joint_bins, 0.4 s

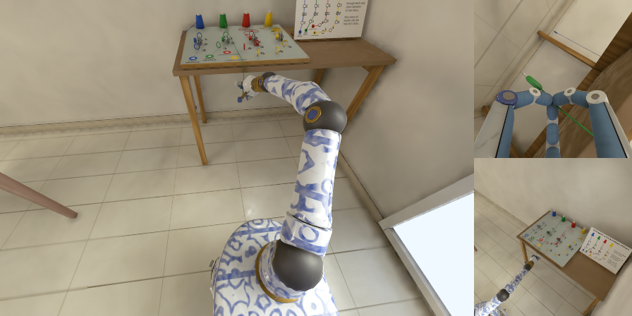R joints 27 52 43 67 -18 16 -17, 839 17 661, 81 27 -52, 50 16 85, 2, tips 0 -10 132, 8 4 132, -7 4 132. Torso joints 107. Base. Head -6 51. Camera 15 142 1125, 62 -7 -78, -11 -99 0

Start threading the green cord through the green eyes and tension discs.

125 130 127 123 128 130 128 0 128 128 128 128 128 128 128 128 128 128 128 128 128 128 128
